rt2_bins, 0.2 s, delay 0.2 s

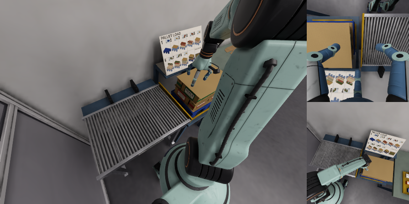R 314 -296 304, 0 0 -100, 50 87 0, 97, tips 0 -57 147, 49 28 146, -49 28 147. Base. Head -31 55. Camera 32 173 748, 49 -30 -82, -52 -85 0

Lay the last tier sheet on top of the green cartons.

1 128 128 128 128 128 128 81 128 128 128 128 128 128 128 128 128 128 128 128 128 128
